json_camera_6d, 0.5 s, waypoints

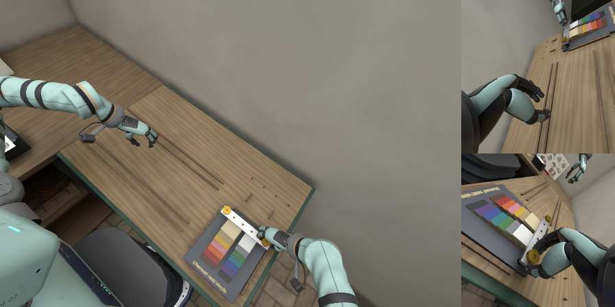R 114 274 648, -11 51 85, -73 -62 28, 29, tips 11 19 104, 19 59 105, 5 61 105. L -275 -31 660, -12 51 85, -99 5 -16, 25, tips 13 -21 104, 20 -58 105, 5 -58 105. Base. Camera 1599, 11 -51 -85
{"right": {"position": [0.114, 0.274, 0.648], "rotation": [-0.678, 0.591, -0.437, -0.728, -0.625, 0.283], "gripper": 0.029, "thumb": [0.011, 0.019, 0.104], "index": [0.019, 0.059, 0.105], "middle": [0.005, 0.061, 0.105]}, "left": {"position": [-0.275, -0.031, 0.660], "rotation": [0.124, 0.858, -0.499, -0.986, 0.048, -0.162], "gripper": 0.025, "thumb": [0.013, -0.021, 0.104], "index": [0.020, -0.058, 0.105], "middle": [0.005, -0.058, 0.105]}, "base": [0.000, 0.000, 0.000]}

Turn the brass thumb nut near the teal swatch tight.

{"right": {"position": [0.113, 0.274, 0.648], "rotation": [-0.135, 0.840, -0.526, -0.984, -0.175, -0.027], "gripper": 0.025, "thumb": [0.013, 0.023, 0.104], "index": [0.020, 0.065, 0.106], "middle": [0.005, 0.056, 0.105]}, "left": {"position": [-0.275, -0.031, 0.661], "rotation": [0.123, 0.858, -0.499, -0.986, 0.048, -0.161], "gripper": 0.025, "thumb": [0.013, -0.021, 0.104], "index": [0.020, -0.058, 0.105], "middle": [0.005, -0.058, 0.105]}, "base": [0.000, 0.000, 0.000]}
